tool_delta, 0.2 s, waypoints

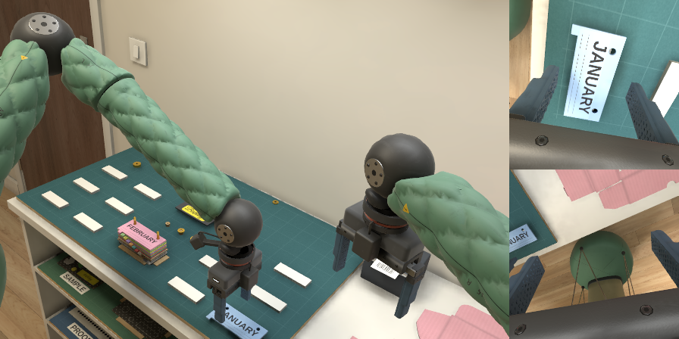R 208 516 543, 0 100 0, 64 0 -77, 110. L 4 740 703, -1 100 0, 62 0 78, 70. Camera 1606, 3 51 86, 100 -6 0

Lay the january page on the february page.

R500500500 L490499500500499500500
